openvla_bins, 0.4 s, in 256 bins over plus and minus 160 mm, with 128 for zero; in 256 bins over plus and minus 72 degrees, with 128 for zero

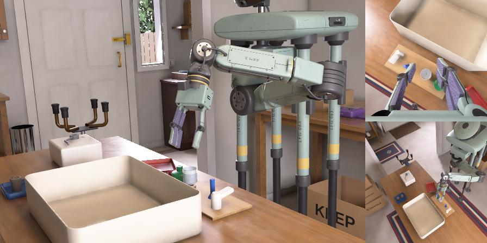R 8 49 1115, -19 95 -24, -88 -6 47, 49. Base. Camera 426, -5 -98 -20

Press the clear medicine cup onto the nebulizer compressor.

130 140 132 128 124 127 104 128 128 128
